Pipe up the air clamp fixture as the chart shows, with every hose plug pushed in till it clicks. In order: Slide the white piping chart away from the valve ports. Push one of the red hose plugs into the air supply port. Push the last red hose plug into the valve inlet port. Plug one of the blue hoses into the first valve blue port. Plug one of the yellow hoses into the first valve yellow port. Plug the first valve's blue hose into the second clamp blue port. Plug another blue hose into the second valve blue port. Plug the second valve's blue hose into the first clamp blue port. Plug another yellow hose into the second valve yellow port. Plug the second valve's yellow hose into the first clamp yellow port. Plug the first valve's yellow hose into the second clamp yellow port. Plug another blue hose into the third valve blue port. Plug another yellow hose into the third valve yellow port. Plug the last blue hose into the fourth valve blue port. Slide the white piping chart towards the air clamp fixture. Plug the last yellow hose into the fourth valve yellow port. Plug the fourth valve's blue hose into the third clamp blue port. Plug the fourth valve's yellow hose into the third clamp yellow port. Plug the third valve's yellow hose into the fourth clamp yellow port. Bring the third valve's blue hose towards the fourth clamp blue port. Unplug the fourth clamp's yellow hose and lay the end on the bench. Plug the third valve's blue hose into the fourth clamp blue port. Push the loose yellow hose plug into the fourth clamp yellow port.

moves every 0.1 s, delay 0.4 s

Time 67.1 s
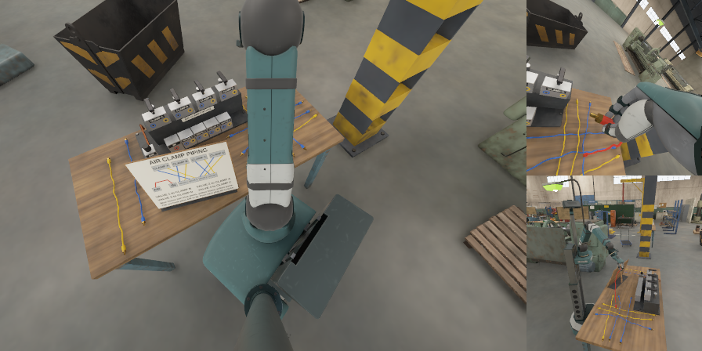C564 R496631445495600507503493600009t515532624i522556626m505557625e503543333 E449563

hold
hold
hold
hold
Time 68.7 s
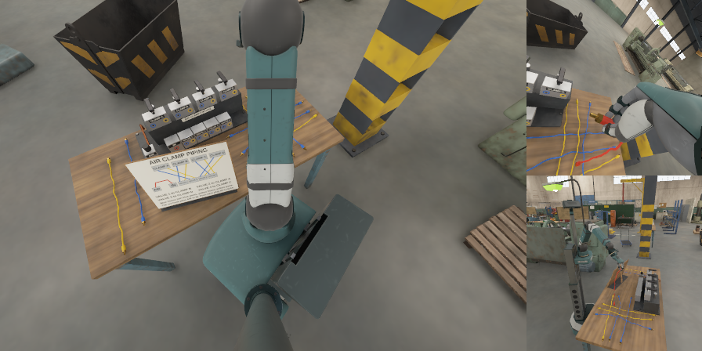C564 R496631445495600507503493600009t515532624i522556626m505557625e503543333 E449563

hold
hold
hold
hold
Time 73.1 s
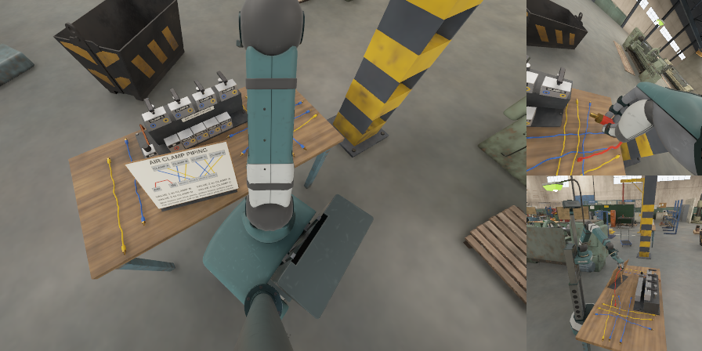C564 R496631445495600507503493600009t515532624i522556626m505557625e503543333 E449563

hold
hold
hold
hold
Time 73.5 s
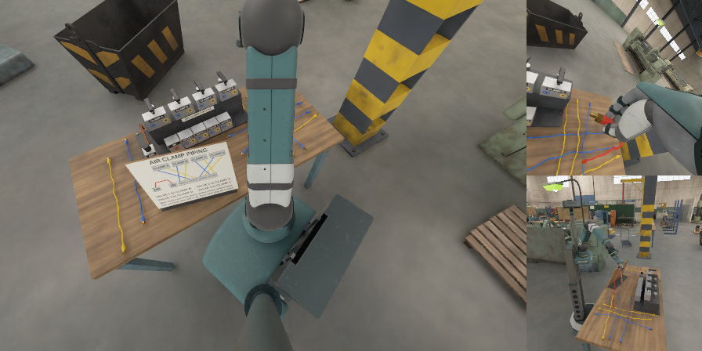C564 R496631445495600507503493600009t515532624i522556626m505557625e503543333 E449563

hold
hold
hold
hold
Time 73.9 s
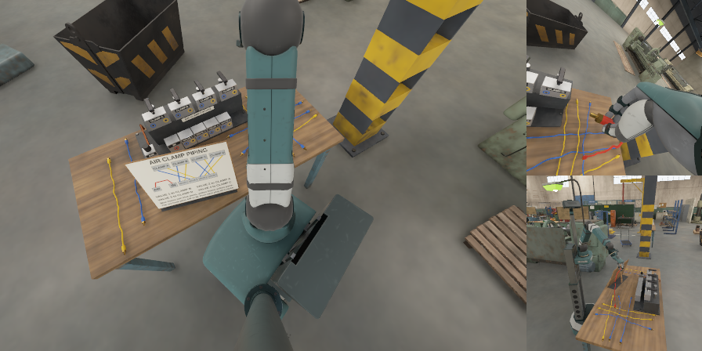C564 R496631445495600507503493600009t515532624i522556626m505557625e503543333 E449563

hold
hold
hold
hold
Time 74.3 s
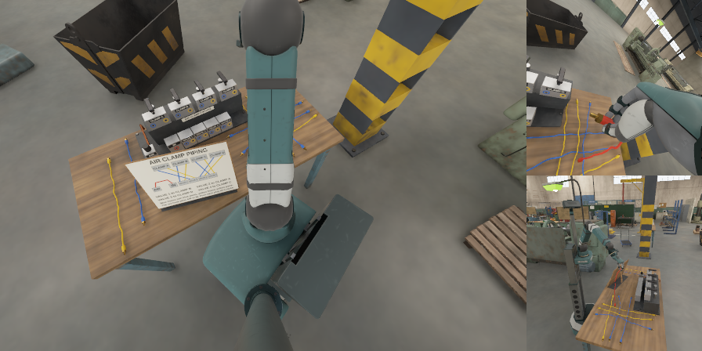C564 R496631445495600507503493600009t515532624i522556626m505557625e503543333 E449563

hold
hold
hold
B502500500
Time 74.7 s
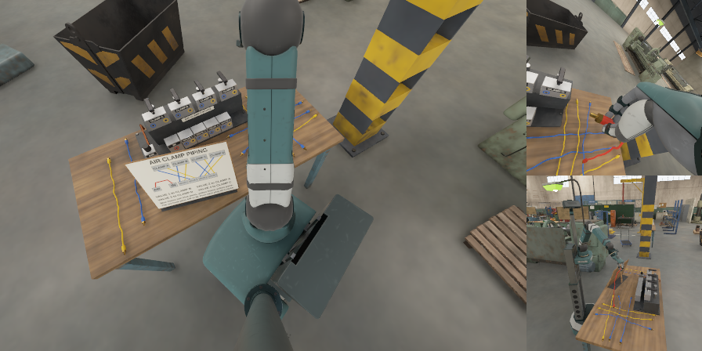C564 R496631445495600507503493600009t515532624i522556626m505557625e503543333 E449563

B511500500
B525500500
B540500501
B552500502
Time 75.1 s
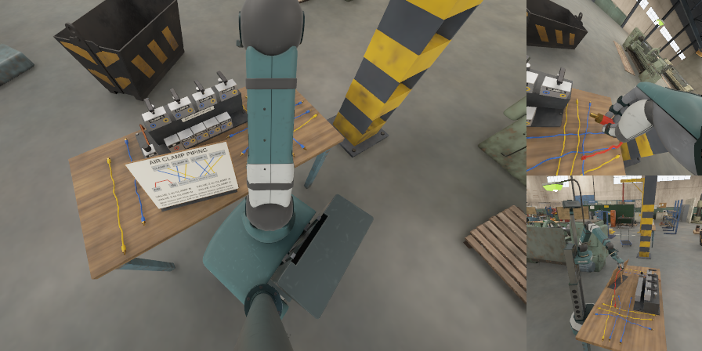C564 R495631445495600507503493600009t515532624i522556626m505557625e502543333 E449563

B558500502
B558500501
B552500501
B542500500
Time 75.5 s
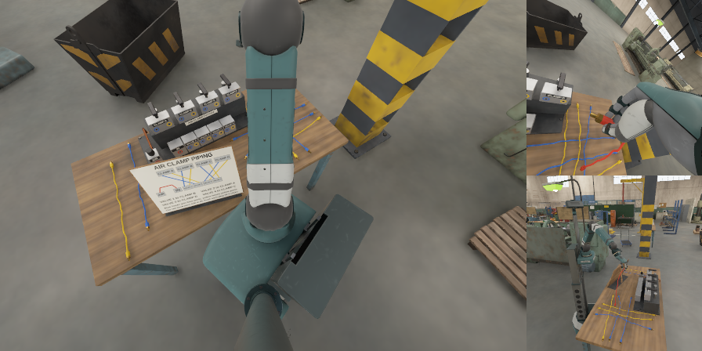C564 R495631445495600507503493600009t515532624i522556626m505557625e502543333 E449563

B529500500
hold
hold
hold
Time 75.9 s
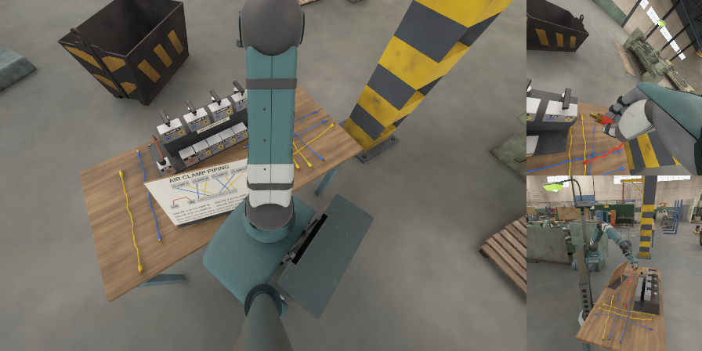C564 R496631445496600507503493600009t515532624i522556626m505557625e505543331 E449563

hold
hold
hold
hold
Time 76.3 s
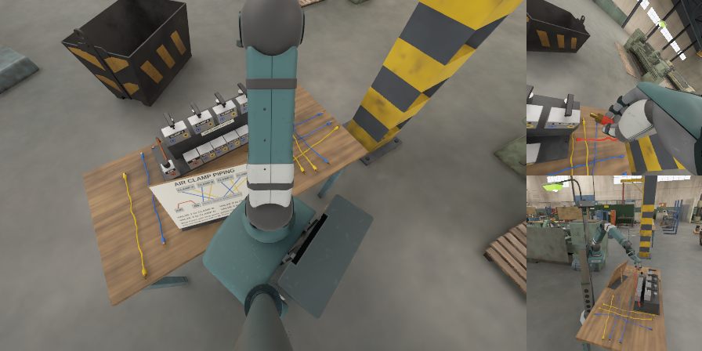C564 R495630445495600507503493600009t515532624i522556626m505557625e502543333 E449563

hold
hold
hold
hold
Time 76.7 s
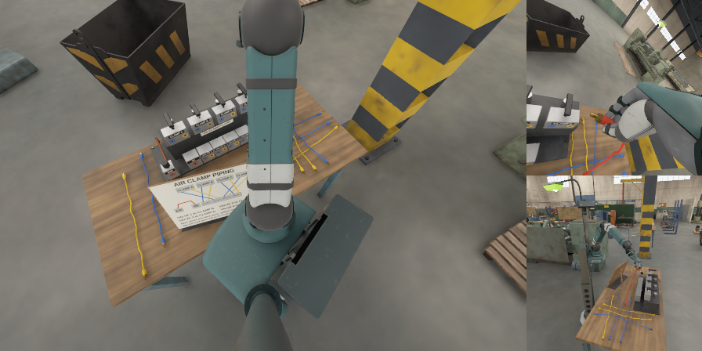C564 R496631445495600507503493600009t515532624i522556626m505557625e503543333 E449563

hold
hold
hold
hold
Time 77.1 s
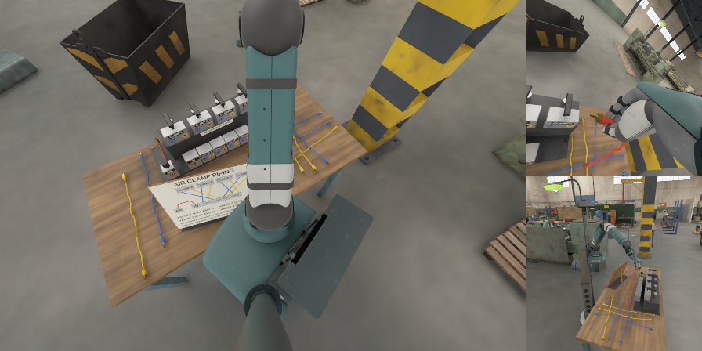C564 R496631445495600507503493600009t515532624i522556626m505557625e503543333 E449563

hold
hold
hold
hold
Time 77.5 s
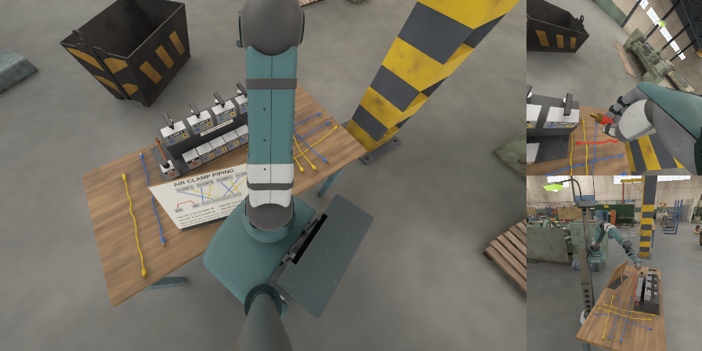C564 R496631445495600507503493600009t515532624i522556626m505557625e503543333 E449563

hold
hold
hold
hold
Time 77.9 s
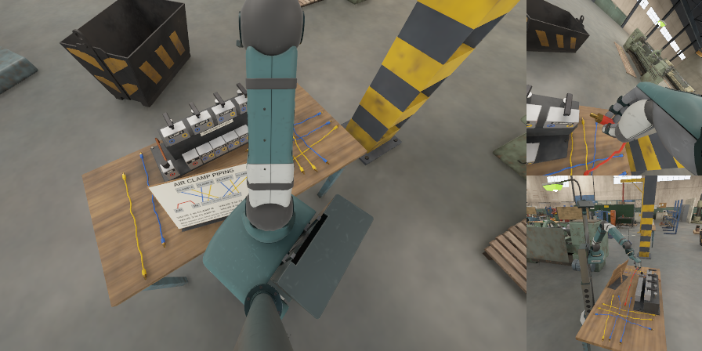C564 R496631445495600507503493600009t515532624i522556626m505557625e503543333 E449563

hold
hold
hold
hold
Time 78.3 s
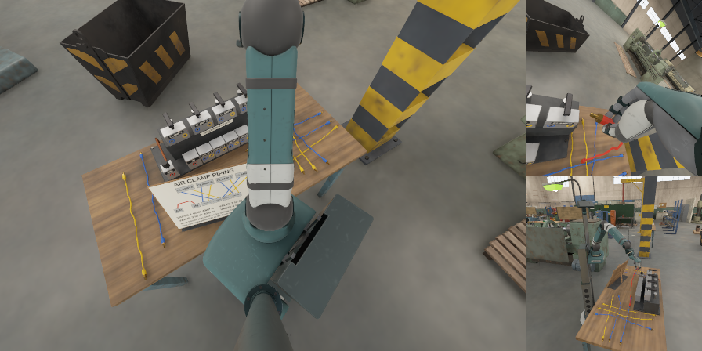C564 R496631445495600507503493600009t515532624i522556626m505557625e503543333 E449563

hold
hold
hold
hold
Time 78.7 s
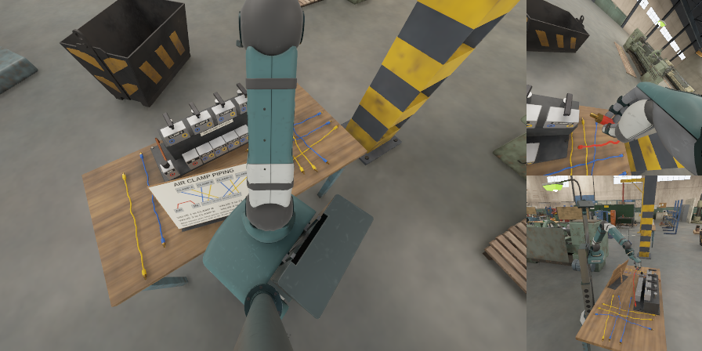C564 R495631445495600507503493600009t515532624i522556626m505557625e503543333 E449563

hold
hold
hold
hold
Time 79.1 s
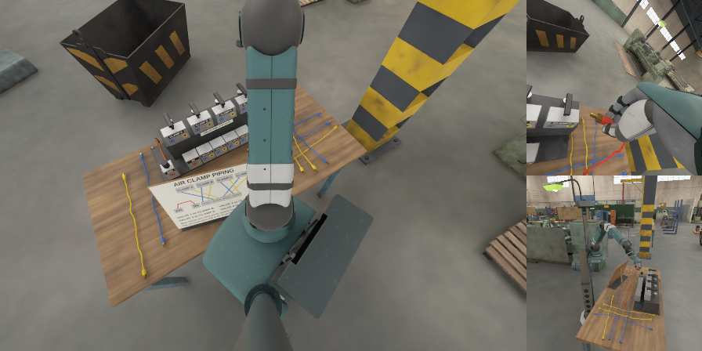C564 R496631445495600507503493600009t515532624i522556626m505557625e503543333 E449563

hold
R494500492497498499500
R486501482494496499500
R476502470490493498500
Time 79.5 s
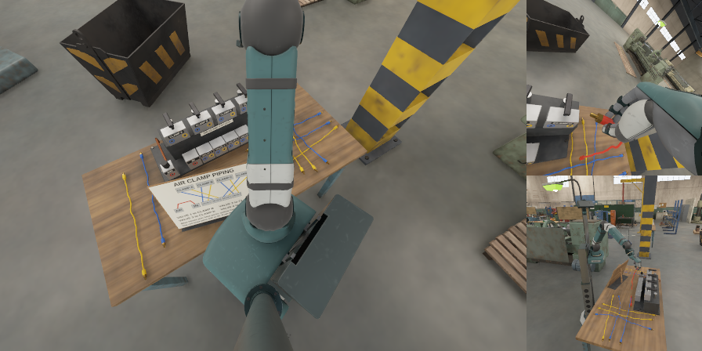C564 R496631445495600507503493600009t515532624i522556626m505557625e503543333 E449563

R468502461487491497500
R463502454484489497500
R460503450483487496500
R459504448482486495500
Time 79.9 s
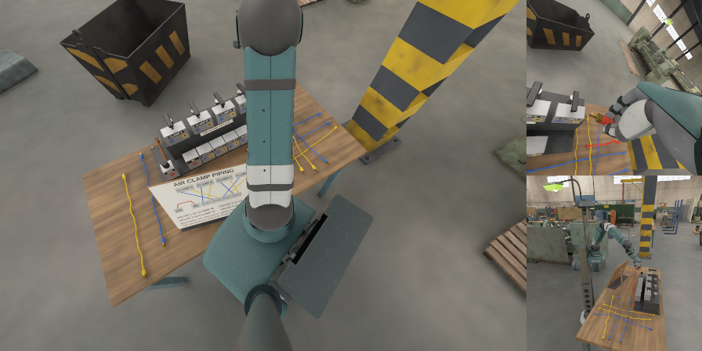C564 R490631438497600499498501600009t515532624i522556626m505557625e501541330 E449563

R459504447482485495500
R459504446482485495500
R460506446482485494500
R460513448484486494500
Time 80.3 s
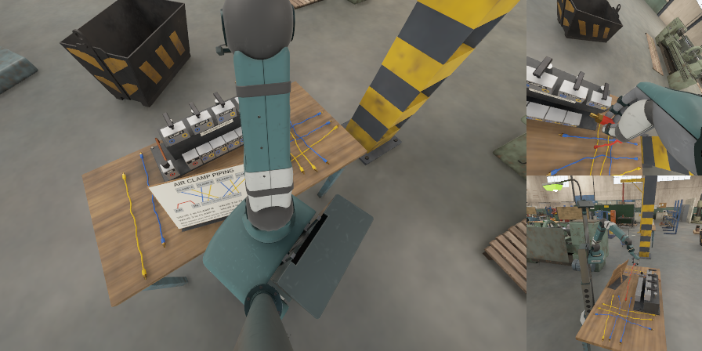C564 R474633414507596474479527594009t515532624i522556626m505557625e497538323 E449563

R459522452486487495500
R459533458489490496500
R461542465492493497500
R463549472495496498500
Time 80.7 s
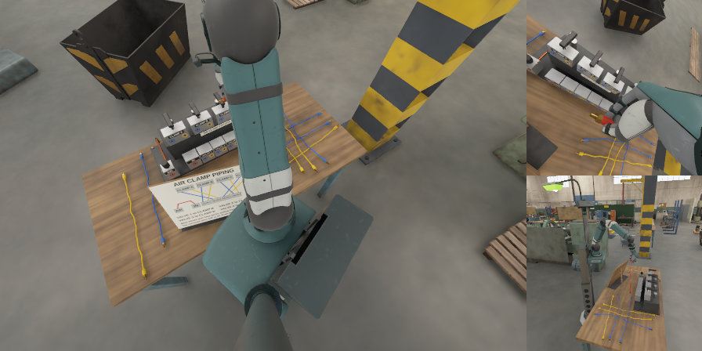C564 R459637392521587456463549579009t515532624i522556626m505557625e491537320 E449563

R465553477497498499500
R466555480
R466556480499500500500
R466554480
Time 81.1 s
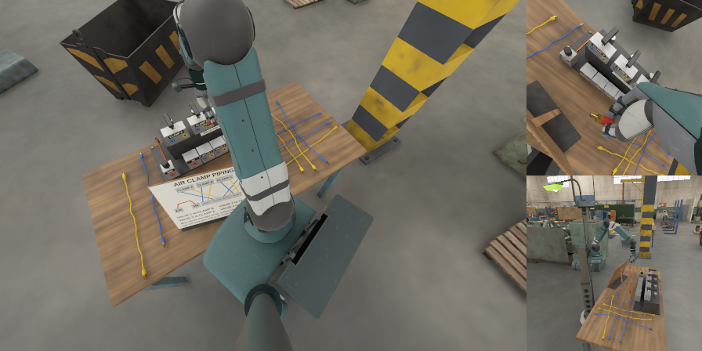C564 R445651379529581450459558570009t515532624i522556626m505557625e481541324 E449563

R465554480500500500500
R465554480500501500500
R467554479500502500500
R475557479501505501500
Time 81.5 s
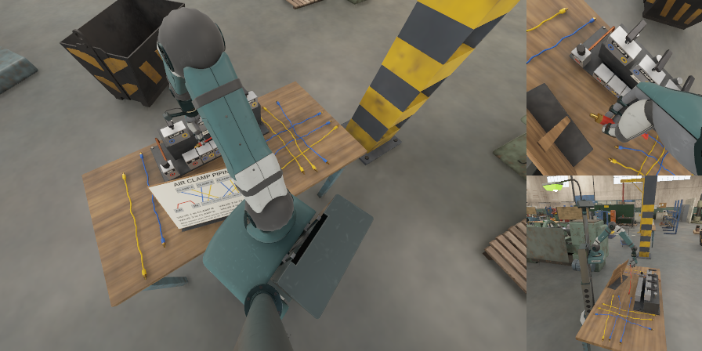C564 R431674370531580448459560569009t515532624i522556626m505557625e468551330 E449563

R486560479501510501500
R504560481501516501500
R519559483501521500500
R527554486500526500500
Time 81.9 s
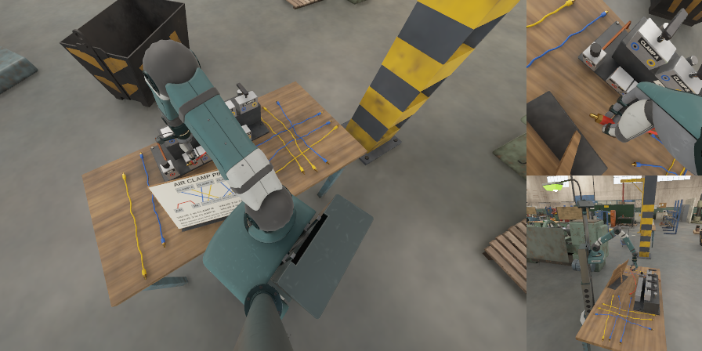C564 R419697361530579447461561569009t515532624i522556626m505557625e454565334 E449563

R527546490500531500500
R518530496500534499500
R508515501499535498500
R502507504499535498500
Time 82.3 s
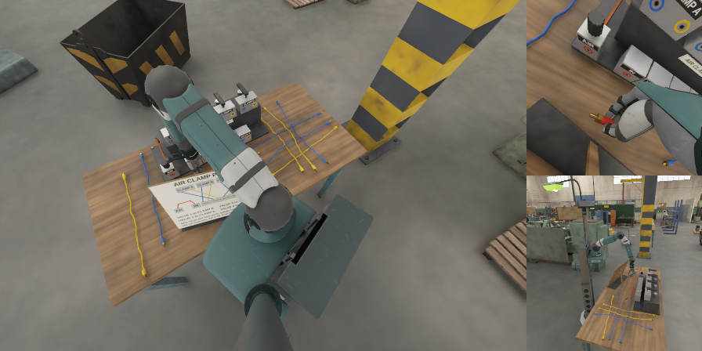C564 R423721354514579441482561577009t515532624i522556626m505557625e448580340 E449563

R500504505499535497500
R499503505499535497500
R498503504500535497500
R498504504500535496500
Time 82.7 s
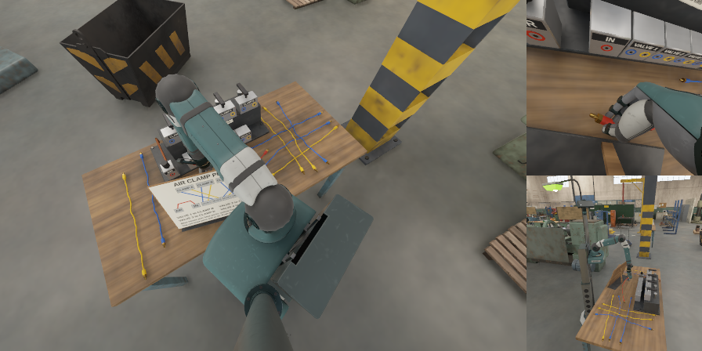C564 R427730354482579441528562574009t515532624i522556626m505557625e449586343 E449563

R498504503500533496500
R498503503500529496500
R498502503500524497500
R497504505500517498500
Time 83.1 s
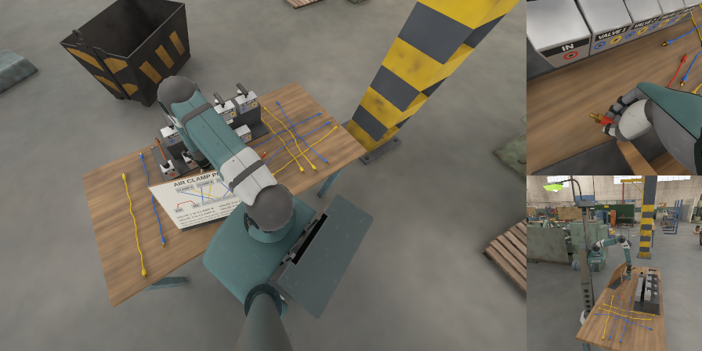C564 R425731356462579453559560554009t515532624i522556626m505557625e448587344 E449563

R496506507500510499500
R496505505500504499500
hold
hold
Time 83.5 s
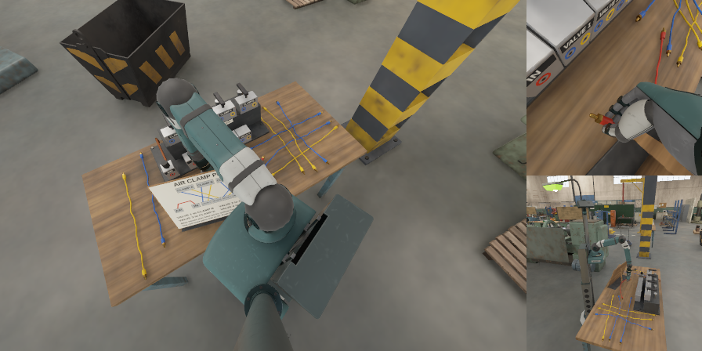C564 R424733358451581469577557529009t515532624i522556626m505557625e447589344 E449563

hold
hold
R491498498500501500500
R480496494500501499500
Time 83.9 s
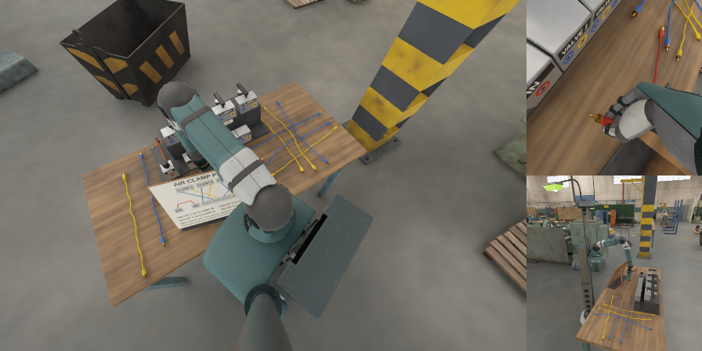C564 R423734359451582470578557526009t515532624i522556626m505557625e447590344 E449563

R465494489500501498500
R454493485500501498500
R446492484500502498500
R446493485500503498500
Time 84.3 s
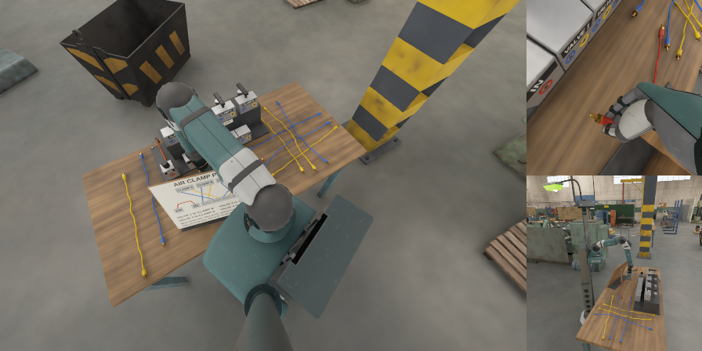C564 R419733358451582471579556526009t515532624i522556626m505557625e445590342 E449563

R454498492500504498500
R464504501500504499500
R477508509
R488509511500501500500
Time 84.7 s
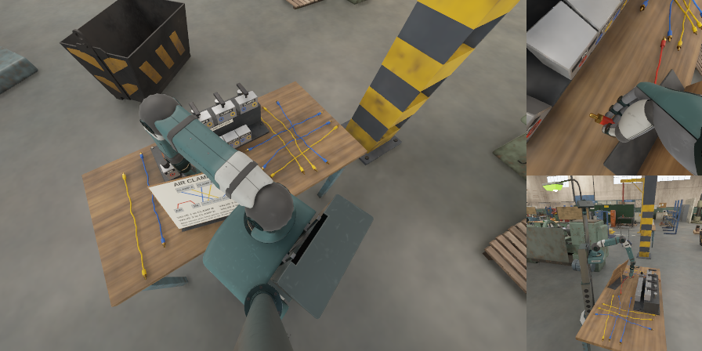C564 R398730352453584472581553524009t515532624i522556626m505557625e436593332 E449563

R496506508
hold
R500500501
hold
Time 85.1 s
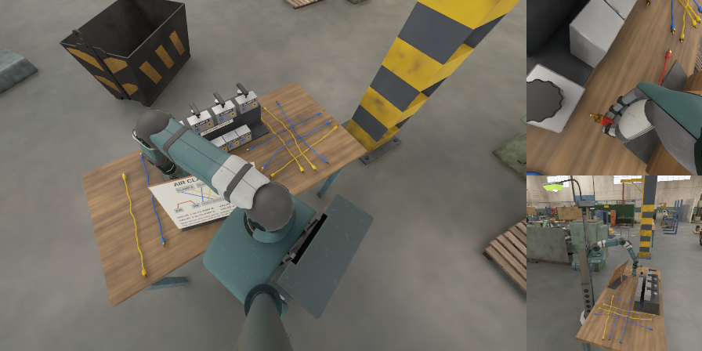C564 R387733353453585474583552521009t515532624i522556626m505557625e433601329 E449563

hold
R500500502
R498500504
R497500506
R495500509
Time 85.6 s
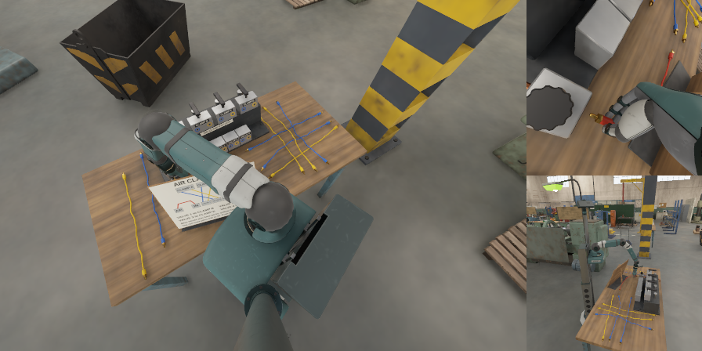C564 R387734354453585474583552521009t515532624i522556626m505557625e433602330 E449563

R495499509
R495499508
R496500506
R497500506
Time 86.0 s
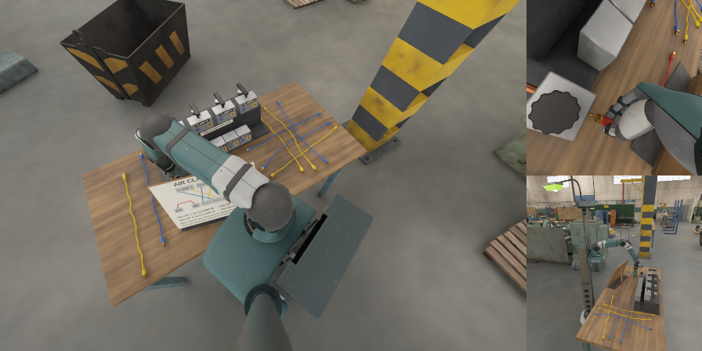C564 R386734357453585474583552521009t515532624i522556626m505557625e433604331 E449563

R498500504
hold
hold
R497500503
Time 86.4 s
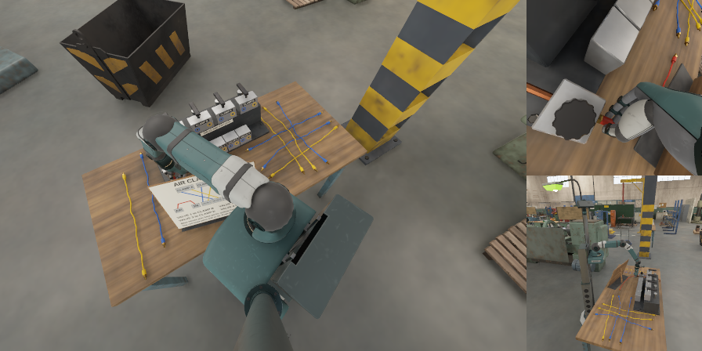C564 R384734359453585474583552520009t515532624i522556626m505557625e433606332 E449563

R496499505
R495499506
R494498507
R494499506
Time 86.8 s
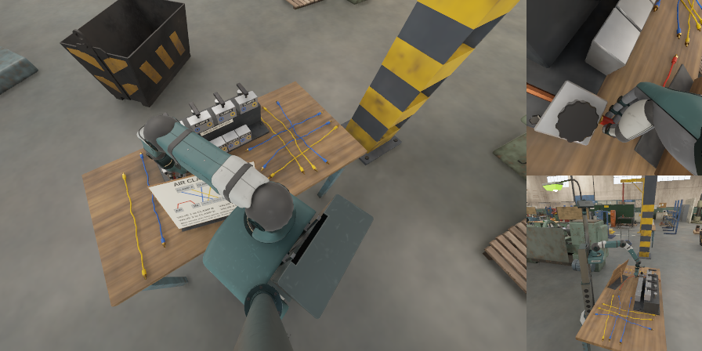C564 R384734360453585474583552521009t514532624i522556626m505557625e433607332 E449563

R494498507501500501500
R493498507t505523492i498482493m500491496
R492498507
R492498506
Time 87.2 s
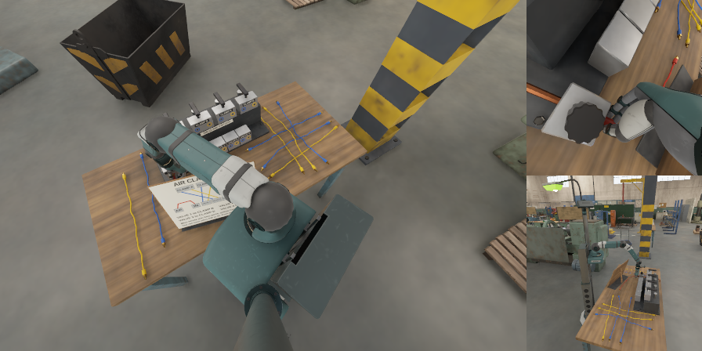C564 R382733361454585474583552520009t512533624i522556626m505558625e433608332 E449563

hold
hold
hold
R493497507
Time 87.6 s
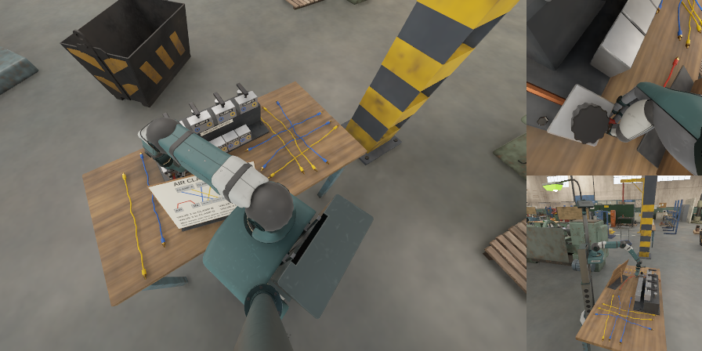C564 R382733362454585474583552520008t510535623i524556626m504559626e433609333 E449563

R492497508
hold
R493497507
Rt507522492i495480492m501488495
R494497504
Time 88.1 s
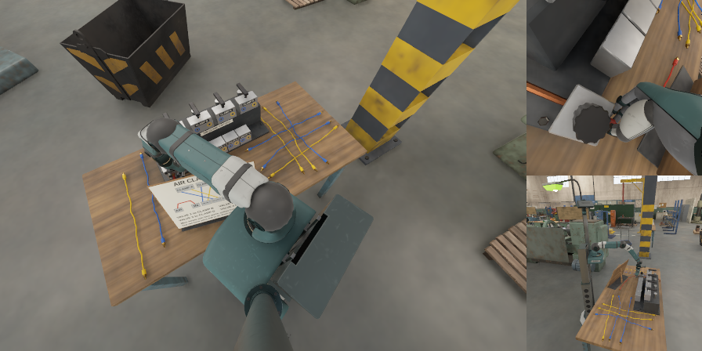C564 R381733363454585474583552520008t510535623i524557627m504559626e433610333 E449563

R494498503
R495499503
hold
R496498504
